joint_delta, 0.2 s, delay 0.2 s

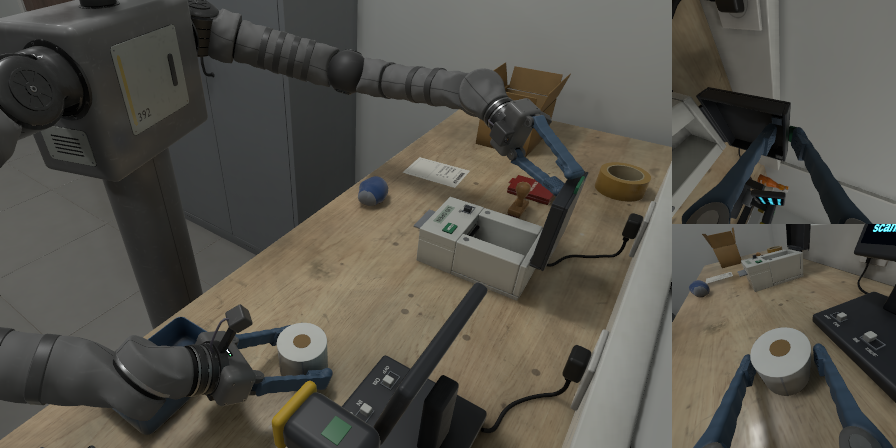R joints 22 76 -47 105 -55 32 -83, 516 -295 29, 50 72 -48, 82 -57 0, 90. L joints 71 19 -59 51 -87 36 -142, 860 51 217, 67 -69 -28, 20 -20 96, 24. Camera 733 -728 617, -28 77 -58, 94 33 -1

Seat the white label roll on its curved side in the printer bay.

R502496497499494498504470 L500498501496501501496476
